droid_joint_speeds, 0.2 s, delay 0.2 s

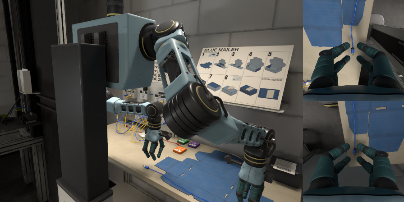R joints -50 34 29 107 47 -72 -9, 188 -488 88, 0 0 -100, 100 -9 0, 15, tips 19 -15 131, 19 16 131, -19 16 131, -19 -15 131. L joints 14 4 -78 95 14 -95 81, 207 -71 89, 0 1 -100, -100 -3 0, 15, tips 19 15 131, 19 -16 131, -19 -16 131, -19 16 131. Torso joints 933. Base. Camera -422 -581 520, 75 63 -21, 65 -76 2

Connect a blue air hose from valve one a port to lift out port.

[0.27, -0.04, -0.25, -0.42, -0.09, 0.23, -0.09, 0.87, 0.000, 0.000, 0.000, 0.000, 0.000, 0.000, 0.000, 0.000, 0.000, 0.000, 0.000, 0.000, -0.05, -0.08, -0.01, -0.43, -0.07, 0.39, -0.03, 0.86, 0.000, 0.000, 0.000, 0.000, 0.000, 0.000, 0.000, 0.000, 0.000, 0.000, 0.000, 0.000, 0.000, 0.000, 0.000, 0.00]
